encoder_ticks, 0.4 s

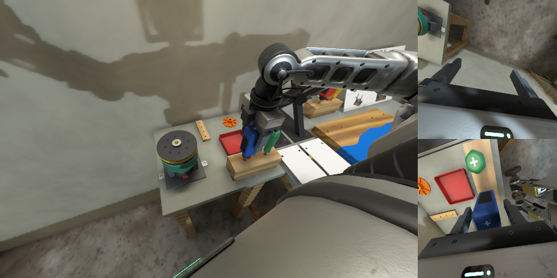R joints 98 83 -94 137 -87 92 -23, 290 -292 186, 0 0 -100, -98 21 0, 70. L joints -35 133 53 93 125 -96 36, 422 275 382, 0 0 -100, 0 100 0, 110. Torso joints 465. Base. Head -30 48. Camera 108 -39 496, 58 -33 -74, -50 -87 0
3164,2992,973,3612,1060,3090,1785,70,1654,3560,2652,3109,3467,954,2459,110,465,0,0,2048,1708,2593

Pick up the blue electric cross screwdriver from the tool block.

3113,2992,943,3613,997,3039,1785,70,1654,3560,2652,3109,3467,954,2459,110,465,0,0,2048,1708,2593
